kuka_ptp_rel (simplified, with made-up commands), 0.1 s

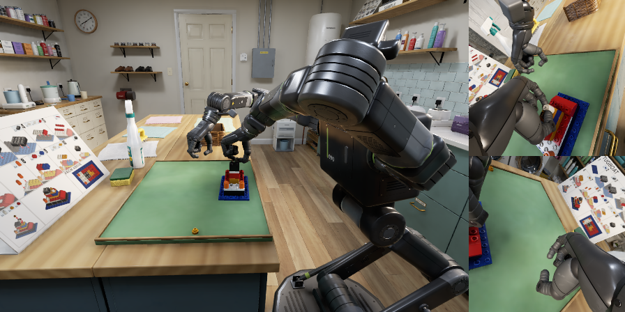R joints 115 53 -98 104 -89 57 -164, 545 -185 75, -1 0 -100, 81 59 -1, 13, tips 17 27 106, 18 67 108, 6 44 75, -10 40 66, -21 39 60. L joints 133 20 -108 116 81 -47 62, 425 -67 97, 3 -4 -100, -71 70 -5, 4, tips 18 -33 106, 18 -59 108, 6 -45 63, -10 -43 56, -22 -42 51. Torso joints 188. Base. Camera 513 646 392, -11 -93 -35, -99 11 1

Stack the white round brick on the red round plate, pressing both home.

R: GRIP(12.8)
L: PTP_REL {A1 -0.10, A2 -0.10, A3 -0.06, A4 0.04, A5 -0.27, A6 0.04, A7 0.24}
L: GRIP(0.0)
